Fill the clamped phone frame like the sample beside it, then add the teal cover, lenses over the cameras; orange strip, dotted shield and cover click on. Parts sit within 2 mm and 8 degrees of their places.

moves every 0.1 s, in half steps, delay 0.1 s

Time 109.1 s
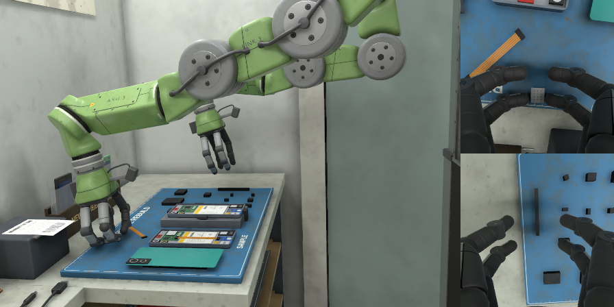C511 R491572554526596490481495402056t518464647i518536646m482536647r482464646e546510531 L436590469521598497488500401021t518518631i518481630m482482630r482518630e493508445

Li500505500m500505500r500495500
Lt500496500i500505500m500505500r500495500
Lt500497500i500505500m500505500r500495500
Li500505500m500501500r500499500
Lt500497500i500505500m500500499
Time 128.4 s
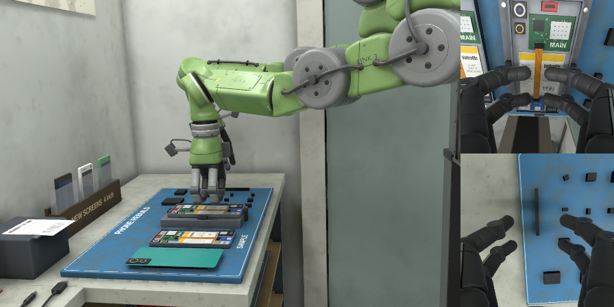C511 R491572554526596490481495402056t518464647i518536646m482536647r482464646e546510531 L484580493500600500517500599014t518515631i518485631m482485631r482515631e540514440

L501488497
hold
hold
hold
Lt500507506i500493506m500493506r500507506
Lt500525516i500475516m500475516r500525516
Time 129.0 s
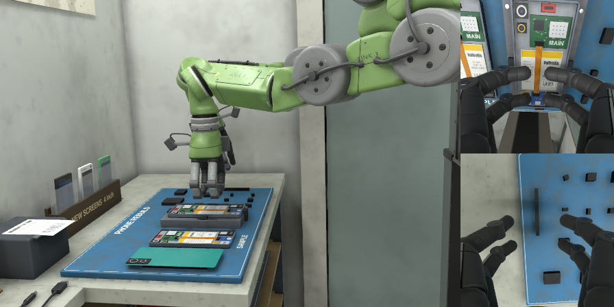C511 R491572554526596490481495402056t518464647i518536646m482536647r482464646e546510531 L484577493500600500517500599014t518515631i518485631m482485631r482515631e540512440

Lt500540517i500460517m500460517r500540517
Lt500545510i500454510m500454510r500546510
Lt500536501i500463501m500463501r500537501
Lr500521497
Lt500508498
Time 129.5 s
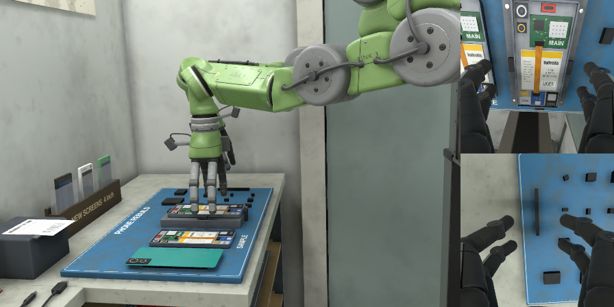C511 R491572554526596490481495402056t518464647i518536646m482536647r482464646e546510531 L484577493500600500517500599115t518566649i518435649m482435649r482565649e540512440

hold
L502498499
L502492499
L500488496t500497500i500502500m500502500r500497500
L498490486501500506500t500491500i500508500m500508500r500491500e510508489
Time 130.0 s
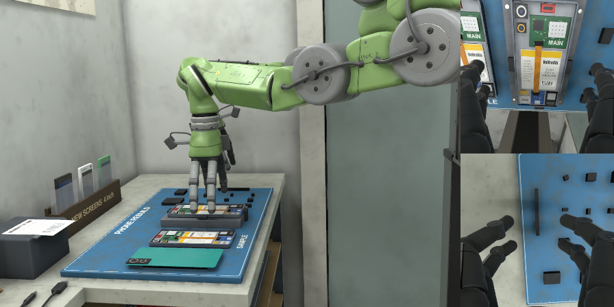C511 R491572554526596490481495402056t518464647i518536646m482536647r482464646e546510531 L484576494500600500517500599126t518574647i518426647m482427647r482573646e540512440

L496496471503500512500t500488500i500511500m500511500r500488500
L492500451505502522500t500490499i500510499m500510499r500488499
L487500436507502530500t500493499i500510499m500510499r500489499
L488500427506500534500t500494500i500510500m500511500r500488500
L485500426506500534500t500495500i500512500m500512500r500487500
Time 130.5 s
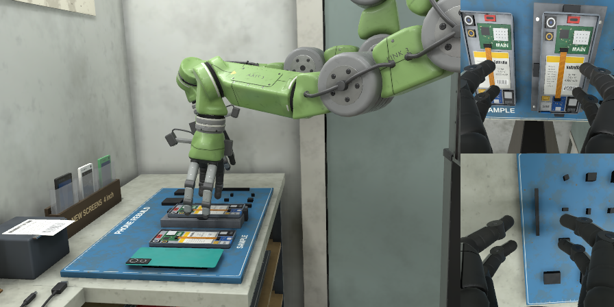C511 R491572554527596490481495402056t518464647i518536646m482536647r482464646e546511531 L481576482482598504518499598101t518559646i518442647m482442647r482556646e548516431

L483500427506502534500t500494500i500512500m500512500r500486501
L483502427504502535500t500493500i500511500m500511500r500494500
L484502428504500535500t500492500i500505500m500505500r500495500
L484502428506500534500t500491500i500505500m500505500r500497500
L484502428506500534500t500491500
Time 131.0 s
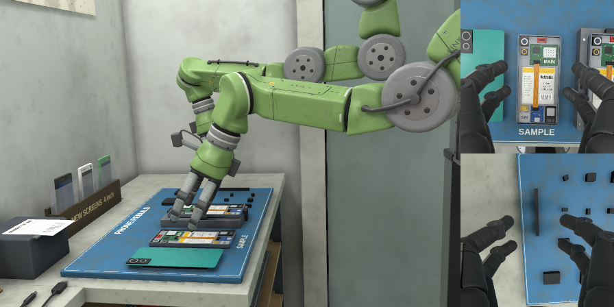C511 R491572554527596490480495402056t518464647i518536646m482536647r482464646e545511531 L475575463453588510519499598077t518549647i518456647m482456647r482543646e567521415

L484502428505500537500t500498500i500510499m500510499r500491499
L484506428505500537500i500502500m500501500r500499500
L486514432506502534500t500499500i500501500m500501500r500499500
L489516446505500526500t500497500i500497500m500497500r500504500
L491514465502498519500i500498500m500498500r500502500
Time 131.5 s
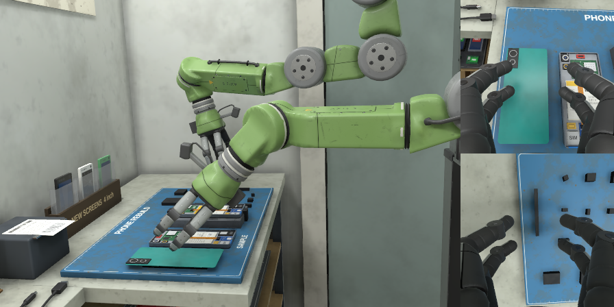C511 R491572554526596490481495402056t518464647i518536646m482536647r482464646e545511531 L471577446431571515520499598067t518544647i518461646m482461646r482538646e586523410

L495510483t500498500
hold
hold
Le510548498
hold
hold
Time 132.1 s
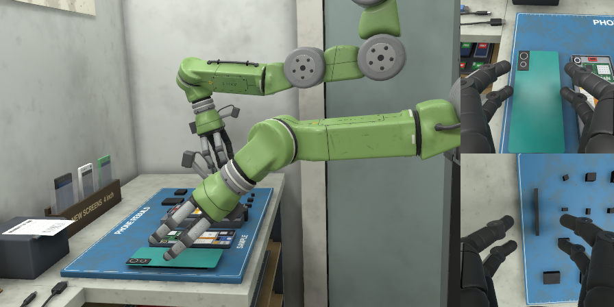C511 R491572554526596490481495402056t518464647i518536646m482536647r482464646e545511531 L469579442425564515520500598065t518541647i518460646m482460646r482540646e589524412

L503500501
hold
L503500501
hold
hold
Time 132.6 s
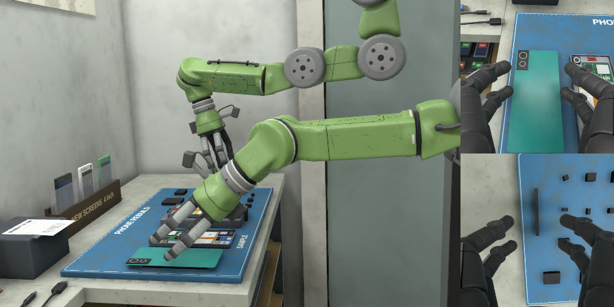C511 R491572554527596490481495402056t518464647i518536646m482536647r482464646e545511531 L469579442425565515520500598065t518541647i518460646m482460646r482540646e589524411

L502498499
L502500499
L501504497501500502500e503510501
L501508497
L502508499
L502506499
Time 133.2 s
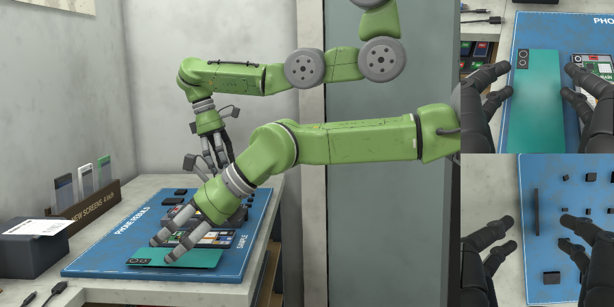C511 R491572554526596490481495402056t518464647i518536646m482536647r482464646e545511531 L469580442425564515520500598065t518541647i518460646m482460646r482540646e589526412

L502508499
hold
L502502499
hold
Lt500495500i500505500m500505500r500495500
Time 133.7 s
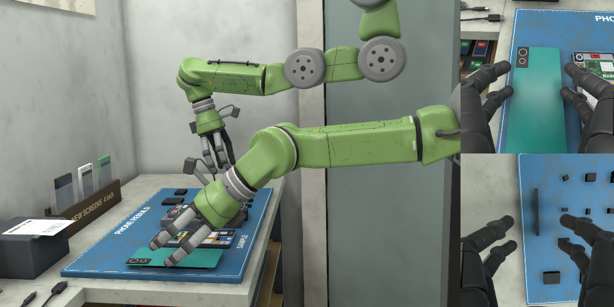C511 R491572554526596490481495402056t518464647i518536646m482536647r482464646e545511531 L469581442425564515520500598065t518541647i518460646m482460646r482540646e589526412

hold
Lt500495500i500505500m500505500r500495500
Lt500499500i500501500m500501500r500499500
Lt500497499i500505499m500506499r500494499
Lt500494499i500509499m500511499r500489499
Lt500494499i500509499
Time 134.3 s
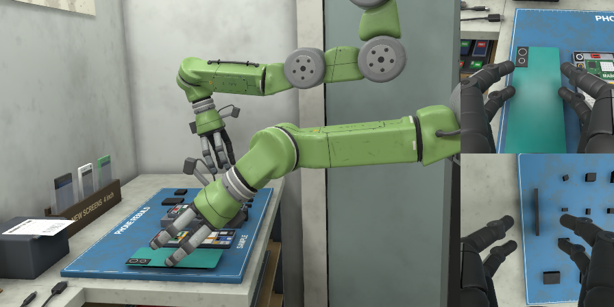C511 R491572554526596490481495402056t518464647i518536646m482536647r482464646e545511531 L469581442425564515520500598055t518536647i518464647m482462647r482537646e589526412

hold
Lm500511498r500489498
Lt500503501i500495501m500506500r500495500
Li500494501m500507500r500494500
Lm500508500r500493500
